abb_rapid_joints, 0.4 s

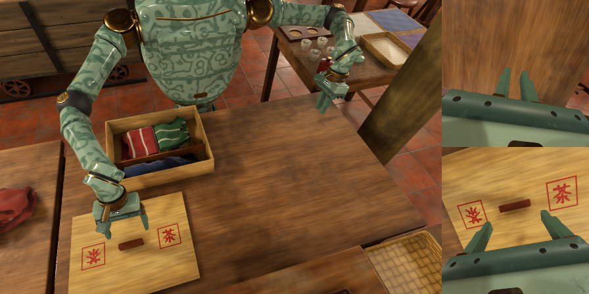R joints 79 39 -64 65 92 -95 51, 665 -340 71, 26 -1 -97, -2 -100 1, 95. L joints 48 83 -34 118 121 -102 -28, 426 395 142, 14 -15 -98, -99 -1 -14, 20. Torso joints 269. Base. Camera 983 -174 813, -57 19 -80, 28 96 3
T_ROB_R: MoveAbsJ [79.0,38.7,-63.8,64.5,92.4,-95.4,51.5], vmax, fine, tool0;
T_ROB_R: g_MoveTo 94.5;
T_ROB_L: MoveAbsJ [48.0,83.4,-34.3,117.6,121.4,-101.5,-27.5], vmax, fine, tool0;
T_ROB_L: g_MoveTo 19.9;
Set_torso [268.8];
Set_base [0.0,0.0,0.0];

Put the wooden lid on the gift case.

T_ROB_R: MoveAbsJ [79.4,33.5,-63.3,53.6,89.8,-91.5,44.1], vmax, fine, tool0;
